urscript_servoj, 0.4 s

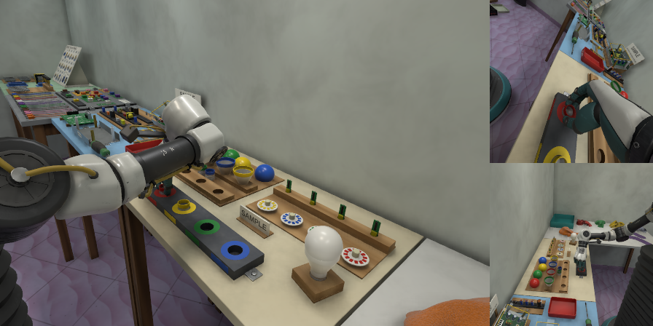R joints 8 38 83 -107 76 113, 419 -279 35, -2 3 -100, 51 86 2, 20, tips 15 29 124, 23 64 126, 6 63 125, -10 42 56, -22 41 51. Torso joints 374. Base. Camera -51 -738 372, 82 42 -39, 48 -88 4
servoj([0.1424, 0.6698, 1.4419, -1.8633, 1.3322, 1.9669])
rq_move(203)
set_thumb([0.015, 0.029, 0.124])
set_index([0.023, 0.064, 0.126])
set_middle([0.006, 0.063, 0.125])
set_ring([-0.010, 0.042, 0.056])
set_little([-0.022, 0.041, 0.051])
set_torso([0.374])
set_base([0.000, 0.000, 0.0000])

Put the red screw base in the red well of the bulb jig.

servoj([0.1407, 0.6734, 1.4456, -1.8600, 1.3323, 1.9700])
set_thumb([0.015, 0.028, 0.124])
set_middle([0.006, 0.064, 0.125])
set_little([-0.021, 0.040, 0.052])
